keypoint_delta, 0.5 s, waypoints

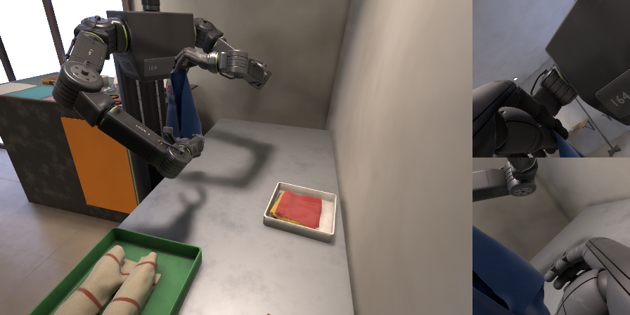R -157 370 810, -47 18 87, 88 4 47, 40, tips 13 13 105, 17 66 106, 3 66 105, -10 66 102, -23 67 92. L -187 161 904, -77 61 18, 61 79 -3, 0, tips 11 -41 104, 20 -43 106, 1 -41 106, -10 -38 102, -23 -39 92. Base. Camera 1383, 1 48 88, 100 -3 0

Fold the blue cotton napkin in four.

R490500515501500497479500491t500505500i500494500m500495500r500495500l500495500 L500500500t505476488i496516493m503509495 B500500500
